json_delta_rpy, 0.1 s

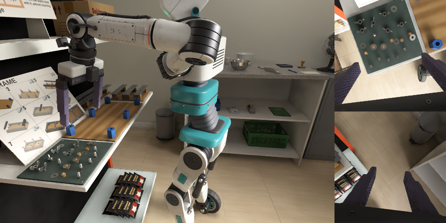R 374 -355 201, 41 -20 -89, -44 -90 0, 58. L 207 544 189, 25 4 -97, 17 -99 0, 128. Base. Camera -310 896 435, 46 -79 -40, -87 -50 -1

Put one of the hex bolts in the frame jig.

{"right": {"position": {"x": 0.1, "y": -0.1, "z": -5.1}}, "left": {"position": {"x": 0.2, "y": 0.0, "z": -5.0}}}
